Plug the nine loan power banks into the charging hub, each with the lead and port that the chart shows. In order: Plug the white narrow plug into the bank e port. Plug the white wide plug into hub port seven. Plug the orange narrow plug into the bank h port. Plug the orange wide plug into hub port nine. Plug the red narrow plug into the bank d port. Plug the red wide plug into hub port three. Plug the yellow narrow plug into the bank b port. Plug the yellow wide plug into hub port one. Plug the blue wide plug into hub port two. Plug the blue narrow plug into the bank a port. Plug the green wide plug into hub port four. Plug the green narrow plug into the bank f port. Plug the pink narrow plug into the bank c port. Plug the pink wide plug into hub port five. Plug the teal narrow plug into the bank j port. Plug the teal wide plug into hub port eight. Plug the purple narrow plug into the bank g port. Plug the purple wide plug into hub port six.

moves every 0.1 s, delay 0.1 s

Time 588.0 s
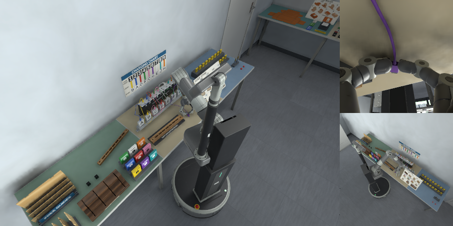C550 R546856550517591461597492525008t500481658i530617663m500512660r470617664e520716517

R505501505i500492505r500492505
Ri500492505r500492505
Ri500492505r500492505
R499502501t500515491i500492505r500492505
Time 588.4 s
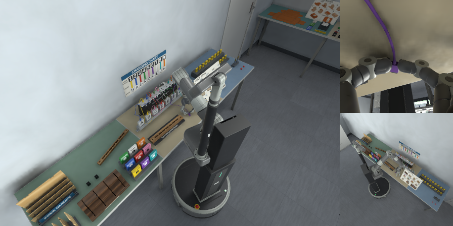C550 R548856552519591462597490524008t500481659i530611667m500512660r470607670e521717518

hold
Rt500511493i500494504m500484491r500498501
Rt500504498i500498501m500494497r500502499
Rt500499500i500501500m500501500r500504498
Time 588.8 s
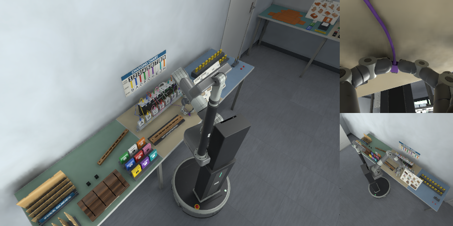C550 R548856552519591462597490524008t500481659i530610668m500512660r470601674e520717517

Rt500497500m500502500
Rt500496500i500499500m500504500
Rt500495500m500505500
Ri500503497m500508500r500509493
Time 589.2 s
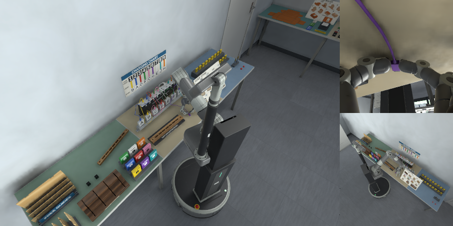C550 R548856552519591462597490524013t500478659i530612667m500515660r470605672e520717518

Rt500498499i500510493r500510493
Ri500512491r500512491
Ri500511491r500513490
R500500499500499501500i500504496r500510492
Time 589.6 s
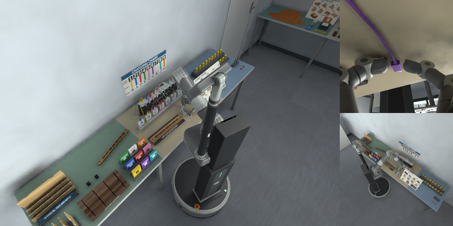C550 R548857552518591462596492525022t500476658i530622659m500521660r470615665e521717518

R499500499500492500500i500501499r500507494
R499500499500484499500
R498500499500481499500t500501500r500502498
R498500498500482499500
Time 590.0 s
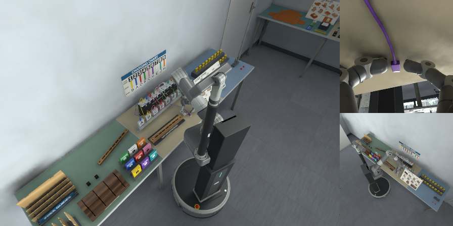C550 R548857552524590465591491540023t500476658i530625657m500522660r470623658e520717517

R500501499500488499500
R500502500
hold
hold
